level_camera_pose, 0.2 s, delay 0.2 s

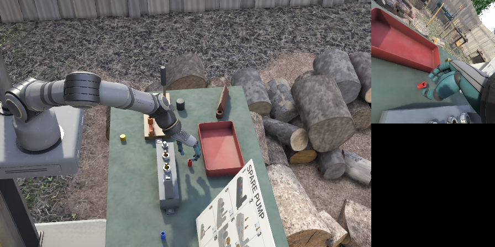R -4 1140 1061, -2 100 1, 90 2 -44, 29, tips 13 18 104, 20 60 105, 6 61 106. Base. Camera 1194, -1 68 73, 100 1 0
R499785515498600501590502456029t500500500i500500500m500500500 B500500500

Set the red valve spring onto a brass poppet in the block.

R500787516499600501591501457030
